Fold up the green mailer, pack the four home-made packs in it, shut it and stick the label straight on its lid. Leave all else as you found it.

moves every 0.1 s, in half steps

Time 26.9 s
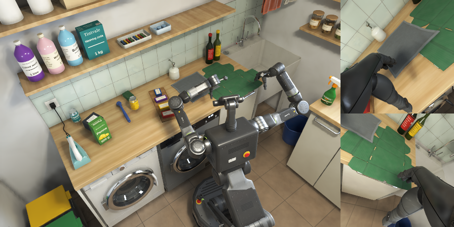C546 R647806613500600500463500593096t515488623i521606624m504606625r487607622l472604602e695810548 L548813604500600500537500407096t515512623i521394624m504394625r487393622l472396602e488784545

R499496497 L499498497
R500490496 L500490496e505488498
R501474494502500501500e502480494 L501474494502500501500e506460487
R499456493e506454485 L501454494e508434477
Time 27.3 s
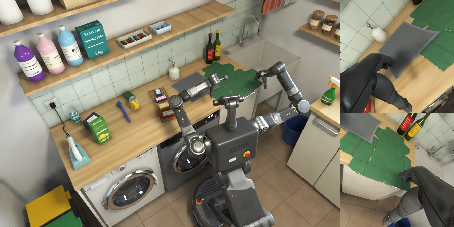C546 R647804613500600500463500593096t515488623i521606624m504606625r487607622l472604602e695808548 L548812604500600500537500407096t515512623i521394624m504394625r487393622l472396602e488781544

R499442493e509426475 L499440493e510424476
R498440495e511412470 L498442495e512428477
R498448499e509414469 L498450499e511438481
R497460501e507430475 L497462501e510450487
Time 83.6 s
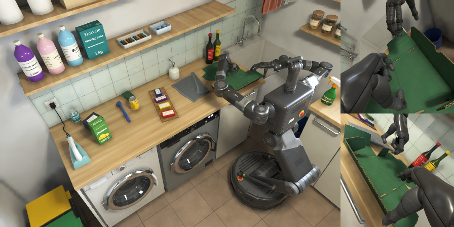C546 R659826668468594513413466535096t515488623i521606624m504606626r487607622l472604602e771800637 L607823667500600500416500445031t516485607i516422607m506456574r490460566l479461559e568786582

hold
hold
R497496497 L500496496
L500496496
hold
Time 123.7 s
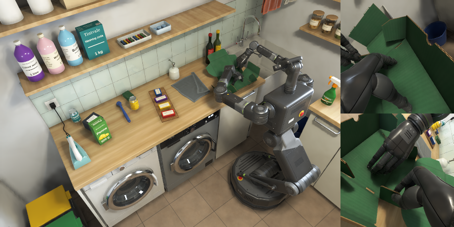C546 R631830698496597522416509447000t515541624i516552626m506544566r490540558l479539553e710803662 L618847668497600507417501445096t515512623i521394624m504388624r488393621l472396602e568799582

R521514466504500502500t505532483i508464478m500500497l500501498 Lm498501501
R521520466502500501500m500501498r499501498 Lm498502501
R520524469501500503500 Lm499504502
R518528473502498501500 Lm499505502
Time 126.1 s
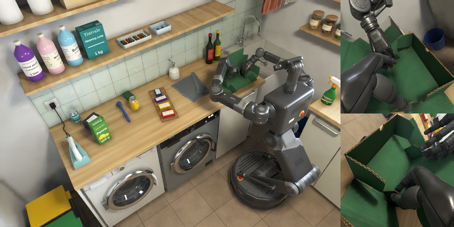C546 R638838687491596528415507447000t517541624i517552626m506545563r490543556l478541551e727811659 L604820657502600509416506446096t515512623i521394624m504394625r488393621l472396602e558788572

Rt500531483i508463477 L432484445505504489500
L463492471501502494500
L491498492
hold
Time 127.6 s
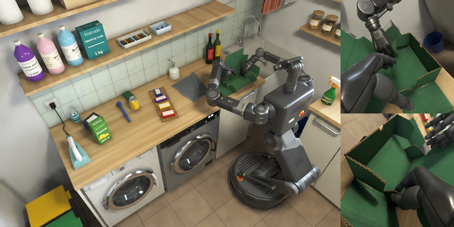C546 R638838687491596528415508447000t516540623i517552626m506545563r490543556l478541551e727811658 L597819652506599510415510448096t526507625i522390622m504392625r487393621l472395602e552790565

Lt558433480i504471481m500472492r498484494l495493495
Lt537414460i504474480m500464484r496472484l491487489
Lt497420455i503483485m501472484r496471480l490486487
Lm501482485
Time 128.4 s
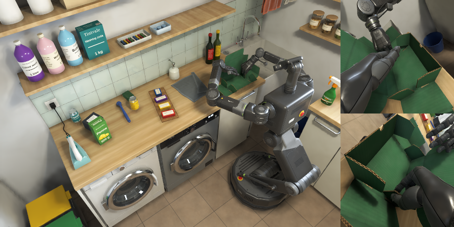C546 R638838687491596528415508447000t516540623i517552626m506545563r490543556l478541551e727811658 L597819652506599510415510448000t558404583i524409620m505386625r484378615l462385594e552790565

Ri508464477 Lt483529521i496570449m501594455r507597469l514576493
Rt498530484 Lt477523515m499552442r505568443l515571460
Rt498529484i508465477 Lt484515507r502522449l517532453
Rt498531483i508464477 Lt493504500i500500494l504505471
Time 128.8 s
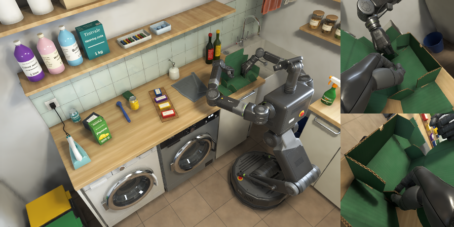C546 R638838687491596528415508447000t516539624i517551625m506545563r490543556l478541551e727811658 L597819652506599510415510448000t536431601i521459567m505461569r490463563l478463561e552790565

Rt498531483i508466478 Lt499505502i500499496m500500494l500500492
Ri507466478 Lm500499495r500500498l500499496
Lt503519515
Ri507465478 Lt494526517
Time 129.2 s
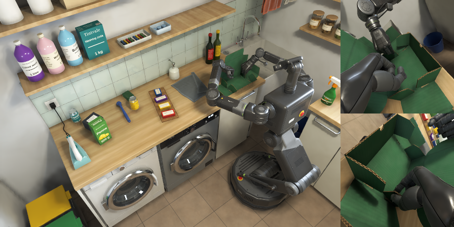C546 R638838687491596528415508447000t516539623i517551625m506545563r490543556l478541551e727811658 L597819652506599510415510448000t537442610i521458564m505460564r490463559l478462555e552790565

Rt498531483 Lt490528516
Rt498532484 Lt487527510
Lt486524506
Lt489521503
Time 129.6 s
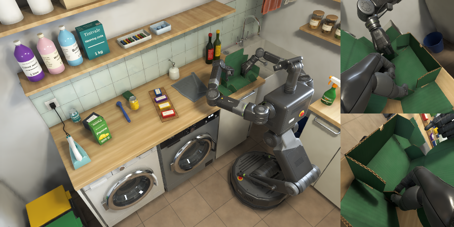C546 R638838687491596528415508447000t516539623i517551625m506545563r490543556l478541551e727811658 L597819652506599510415510448002t521476624i521458564m505460564r490463559l478462555e552790565

Lt492518500
Lt496513499
Lt498507499
hold
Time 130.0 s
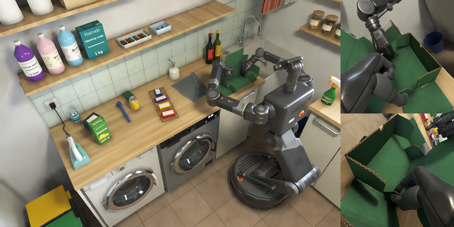C546 R638838687491596528415508447000t516539624i517551625m506545563r490543556l478541551e727811658 L597819652506599510415510448017t515491624i521458564m505460564r490463559l478462555e552790565

hold
L510522478507500488500e479526467
L519546456513498475500e465556439
L521560446513498471500t500501501e467570431
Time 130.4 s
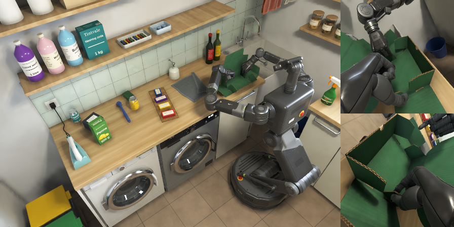C546 R638838687491596528415508447000t516539624i517551625m506545563r490543556l478541551e727811659 L600825647516598515417522448018t515491624i521458564m505460564r490463559l478462555e549795559

L517552455510498476500t500502501
L512546472506500485500
L508542486503500493500
L504532495
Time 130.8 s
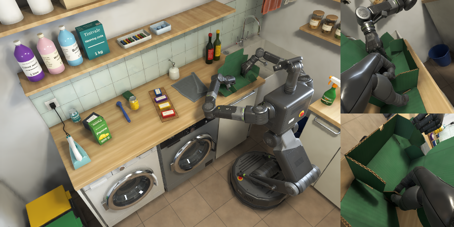C546 R638838687491596528415508447000t516539624i517551625m506545563r490543556l478541551e727811659 L602834642525595519420531448020t515494625i521458564m505460564r490463559l478462555e546806550

L501522498
L498510499
L497510501
L494508508
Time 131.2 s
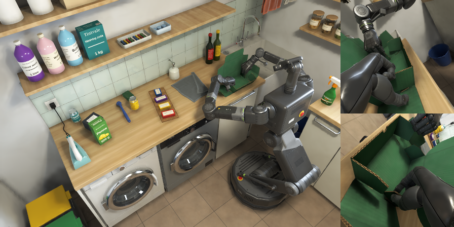C546 R638838687491596528415508447000t516539624i517551625m506545563r490543556l478541551e727811659 L602836642525595519420532449020t515494625i521458564m505460563r490463559l478462555e546807550

L491508516
L489510521t500501500
L488510523
L488510523t500499500
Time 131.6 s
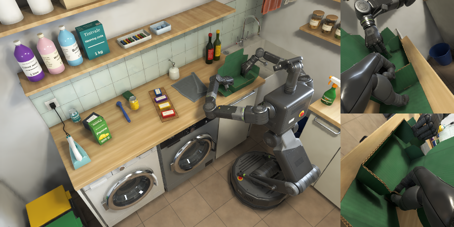C546 R638838687491596528415508447000t516539624i517551625m506545563r490543556l478541551e727811659 L599838646525595519420531449020t515494625i521458564m505460563r490463559l478462555e548808553

L488510523t500499500
L486512522500500500500
L489512521t500502500
L489514519t500501500
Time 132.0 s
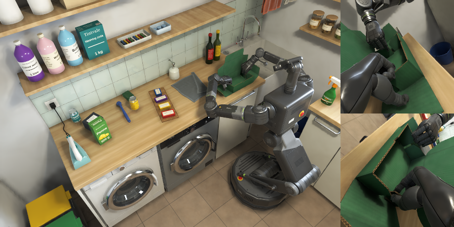C546 R638838687491596528415508447000t516539624i517551625m506545563r490543556l478541551e727811659 L597840651525595519420531449020t515494625i521458564m505460563r490463559l478462555e550810557

L490514518t500500499
L493516510495500496500t500499500e509500515
L497514501492500494500
L499514497493500497500
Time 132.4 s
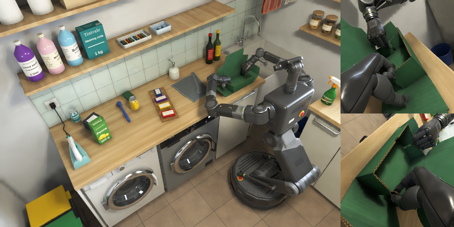C546 R638838687491595528415508447000t516539624i517551625m506545563r490543556l478541551e727811658 L596841653528595517421532448020t515494625i521458564m505460563r490463559l478462555e552809559

L498514499t500501500
Rt498533483i507464477 Lt500500499
hold
Lt500499500
Rt498517493i504480491
Rt500499500i500499500
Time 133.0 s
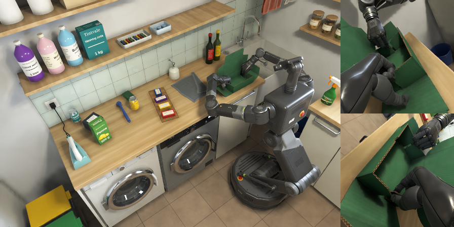C546 R638838687491595528415508447000t515539624i517551625m506545563r490543556l478541551e727811658 L596841653528595517421532448019t515493624i521458564m505460563r490463559l478462555e552809559

Ri500501500
Rt500499500i500501500
Rt500499500i500502500
Rt500498500i499504500
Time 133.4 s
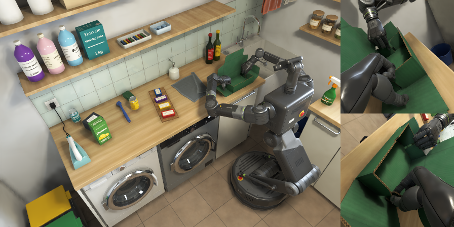C546 R638839687491596528415508447000t515536624i517551625m506545563r490543556l478541551e727811658 L596841653528595517421532448019t515493624i521458564m505460563r490463559l478462555e552809559

Rt500492500i498515500m500499504r500498504l500500502 Lt500501500
Rt500488500i498521499m500498507l500499503 Lt500501500
Rt500492500i498517499m500498507r500498507l501498506
Rt500498500i500505499m500500504l500499504
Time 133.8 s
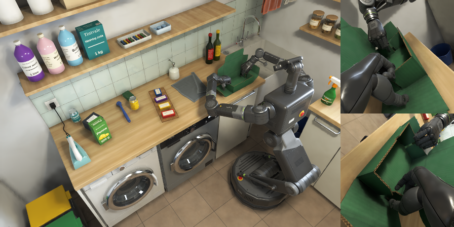C546 R638840687492596528416508447016t515525624i515569625m507543569r490541560l478540554e727812658 L596841653528595517421532448020t515494624i521458564m505460563r490463559l478462555e552809559

Ri500497500m500501503r500500504l500500502
Rt500502500m500500502r500500502l500500502 Lt500499500
R500484500m500500502r500500502 Lt500501500
R500460500m500500502r500500502 Lt500501500
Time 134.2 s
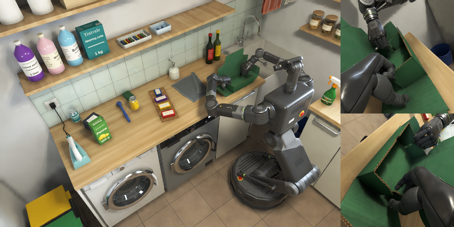C546 R638840688492596528416508447013t515527624i515567625m507544572r490541564l478540557e727811659 L596841653528595517421532448020t515493624i521458564m505460563r490463559l478462555e552809559

R501434498m500500502l501500501 Lt500499500
R506422496l501500501 Lt500499500
R515416496
R526414496497500501500l500500501e510460507 Lt500501500
